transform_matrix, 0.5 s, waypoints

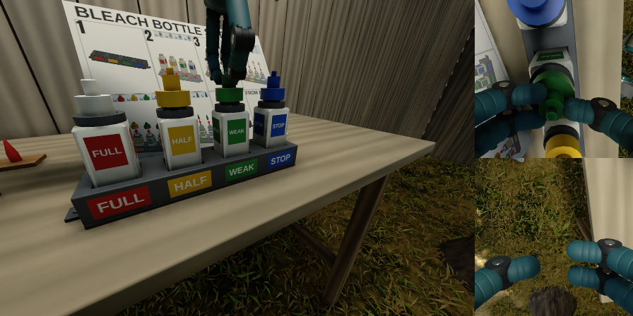R 358 -260 254, 1 1 -100, 94 34 1, 20, tips 0 -19 129, 12 18 131, -12 18 131. L 447 11 141, 0 0 -100, -95 -31 0, 11, tips 0 15 129, 12 -14 130, -12 -13 130. Base. Head 0 25. Camera 188 0 147, 91 0 -42, 0 -100 0
right matrix: -0.341 0.940 0.005 0.358 0.940 0.341 0.009 -0.260 0.007 0.008 -1.000 0.254; gripper: 0.020; thumb: 0.000 -0.019 0.129; index: 0.012 0.018 0.131; middle: -0.012 0.018 0.131
left matrix: 0.308 -0.951 -0.003 0.447 -0.951 -0.308 -0.001 0.011 0.000 0.003 -1.000 0.141; gripper: 0.011; thumb: 0.000 0.015 0.129; index: 0.012 -0.014 0.130; middle: -0.012 -0.013 0.130
base: 0.000 0.000 0.000
head: -0.001 0.429

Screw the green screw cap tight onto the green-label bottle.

right thumb: 0.000 -0.019 0.130
left matrix: -0.697 -0.717 -0.007 0.446 -0.717 0.697 -0.003 0.012 0.007 0.003 -1.000 0.139; gripper: 0.000; thumb: 0.000 0.011 0.127; index: 0.012 -0.010 0.129; middle: -0.012 -0.011 0.129
